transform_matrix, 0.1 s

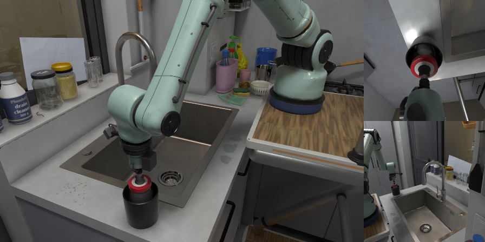R 570 443 -20, 0 0 -100, 0 -100 0, 40. Camera 283 848 404, 35 -81 -47, -92 -40 0
matrix: 1.000 -0.004 0.003 0.570 -0.004 -1.000 -0.003 0.443 0.003 0.003 -1.000 -0.020; gripper: 0.040

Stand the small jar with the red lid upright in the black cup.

matrix: 1.000 -0.004 0.004 0.570 -0.004 -1.000 -0.002 0.443 0.004 0.002 -1.000 -0.020
